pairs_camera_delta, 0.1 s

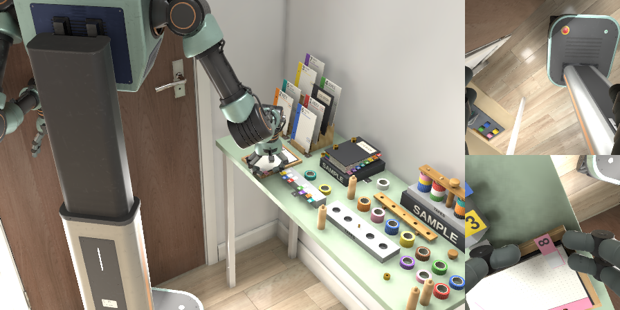R 116 58 1955, -1 77 64, -99 6 -10, 38, tips 0 -28 130, 12 25 131, -12 30 131. L -561 -4 1851, 1 81 58, 98 11 -16, 126, tips 0 75 145, 12 -74 147, -12 -74 147. Base. Camera 1206, -2 -81 -58

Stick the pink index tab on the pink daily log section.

R: position x=+0 y=-12 z=-9 grip=-6 thumb thumb_x=+0 thumb_y=+3 thumb_z=-1 index index_x=+0 index_y=-2 index_z=+0 middle middle_x=+0 middle_y=-1 middle_z=-1 | L: position x=+0 y=+0 z=+0 | base forward=+0 left=+0 turn_left=+0.0
